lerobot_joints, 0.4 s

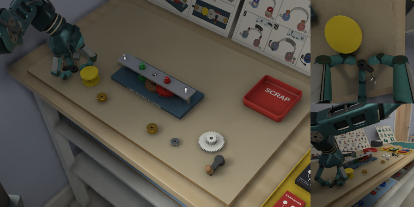R joints -9 23 51 -41 -80 -78, 491 -8 13, 0 0 -100, -10 99 0, 32, tips 0 -25 136, 20 12 136, -21 12 136. Torso joints 813. Base. Camera -441 -454 894, 67 16 -72, 13 -99 -9
{"j1.pos": -8.8, "j2.pos": 23.1, "j3.pos": 51.4, "j4.pos": -40.8, "j5.pos": -80.0, "j6.pos": -77.7, "grip.pos": 22, "thumb_x.pos": 0.0, "thumb_y.pos": -25.0, "thumb_z.pos": 135.9, "index_x.pos": 20.3, "index_y.pos": 11.7, "index_z.pos": 135.6, "middle_x.pos": -21.1, "middle_y.pos": 12.2, "middle_z.pos": 135.6, "t1.pos": 812.8, "forward.pos": 0.0, "left.pos": 0.0, "turn_left.pos": 0.0}

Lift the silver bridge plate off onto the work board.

{"j1.pos": -5.1, "j2.pos": 18.0, "j3.pos": 73.4, "j4.pos": -40.1, "j5.pos": -91.0, "j6.pos": -90.7, "grip.pos": 37, "thumb_x.pos": 0.0, "thumb_y.pos": -36.1, "thumb_z.pos": 142.1, "index_x.pos": 33.3, "index_y.pos": 19.3, "index_z.pos": 143.9, "middle_x.pos": -33.1, "middle_y.pos": 18.8, "middle_z.pos": 143.9, "t1.pos": 812.9, "forward.pos": 0.0, "left.pos": 0.0, "turn_left.pos": 0.0}
